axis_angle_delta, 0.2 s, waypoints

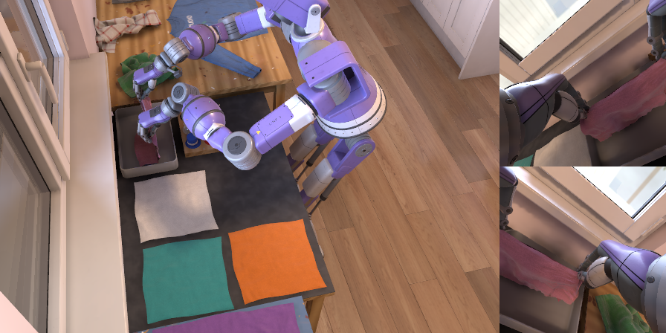R 595 -206 130, 20 1 -98, 98 -1 20, 0, tips 20 52 120, 22 59 127, 4 44 121, -13 47 122. L 597 -16 128, 20 0 -98, -98 1 -20, 0, tips 13 -42 124, 22 -53 126, 3 -51 125, -12 -47 122. Base. Camera 519 1186 1392, -14 -61 -78, -97 23 -1

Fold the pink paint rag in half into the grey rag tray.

right position: -1.5 0.0 -1.5; rotation: -0.30 0.96 -0.01 1.2; thumb: 0.2 2.9 -2.0; index: -0.4 -3.1 -1.6; middle: 0.1 -0.3 -0.2; ring: 0.0 0.0 0.0
left position: -1.5 0.0 -1.4; rotation: 0.23 0.97 0.00 1.0; thumb: 0.9 -4.2 -2.7; index: -0.4 2.9 -1.6; middle: 0.2 1.2 -0.7; ring: 0.0 0.0 0.0
